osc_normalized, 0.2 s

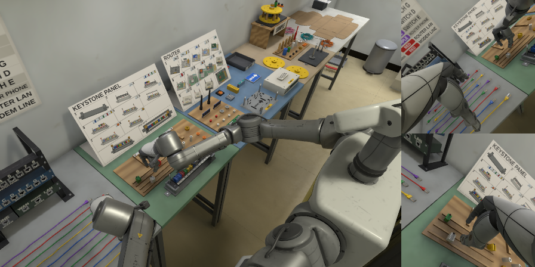R 698 127 89, -2 -1 -100, 100 1 -2, 18, tips 15 26 134, 17 75 136, 7 47 80, -11 44 71. L 562 398 191, -1 0 -100, -98 20 0, 104, tips 9 10 133, 25 -112 135, 6 -113 135, -11 -113 131. Base. Camera 122 562 995, 43 -57 -71, -77 -64 5

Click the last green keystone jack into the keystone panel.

[0.094, 0.191, -0.053, 0.000, 0.000, 0.000, 0.64, 0.000, 0.000, 0.000, 0.000, 0.000, 0.000, 0.000, 0.000, 0.000, 0.000, 0.000, 0.000, 0.000, 0.000, 0.000, 0.000, 0.000, 0.000, -1.00, 0.000, 0.000, 0.000, 0.000, 0.000, 0.000, 0.000, 0.000, 0.000, 0.000, 0.000, 0.000, 0.000, 0.000, 0.000]
